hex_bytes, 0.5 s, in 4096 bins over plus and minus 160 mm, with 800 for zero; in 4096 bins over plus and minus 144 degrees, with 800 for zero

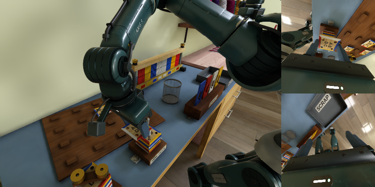R 517 138 782, 0 100 0, 96 0 29, 110. L -8 290 288, 23 94 25, -74 0 68, 58. Base. Camera 439, 1 53 84, 100 -2 0

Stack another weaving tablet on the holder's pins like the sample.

80080080080080080000060F8039087FE8048088F9800800800
